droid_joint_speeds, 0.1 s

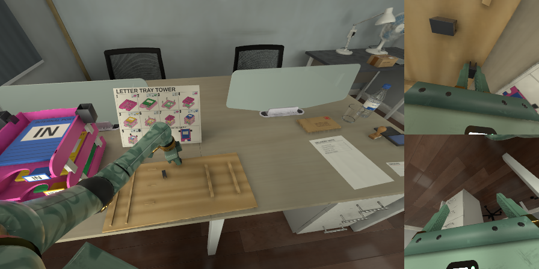R joints -45 -3 19 122 39 -59 -8, 169 -326 725, 41 0 -91, -2 100 -1, 110. L joints 34 23 -19 67 68 -97 -20, 538 296 776, 15 -19 -97, 82 57 1, 14. Torso joints 364. Base. Head 20 44. Camera 134 28 1405, 68 25 -69, 34 -94 0

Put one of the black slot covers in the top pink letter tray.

[0.00, 0.00, 0.00, 0.00, 0.00, 0.00, 0.00, 0.00, -0.01, 0.04, 0.02, 0.14, 0.08, -0.15, 0.11, 1.00, 0.000, 0.000, 0.000, 0.00, 0.00, 0.00]
